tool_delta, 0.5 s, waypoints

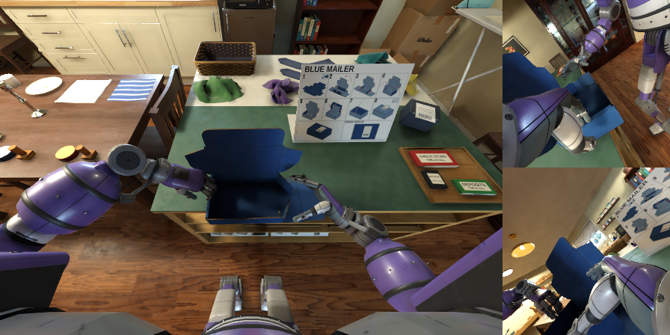R 127 468 193, -100 8 -4, -6 -27 96, 96, tips 15 -12 123, 21 106 124, 4 106 125, -12 107 122. L -158 491 209, 8 100 0, -100 8 -4, 29, tips 15 -25 124, 21 -67 125, 4 -69 125, -12 -69 122. Base. Head 0 57. Camera 578, 0 84 54, 100 0 0

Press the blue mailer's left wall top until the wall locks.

R500501500500500500499t500500500i500500500m499499500r500500500 L500501491498500500503t500500500i500497501m500499500 B500500500
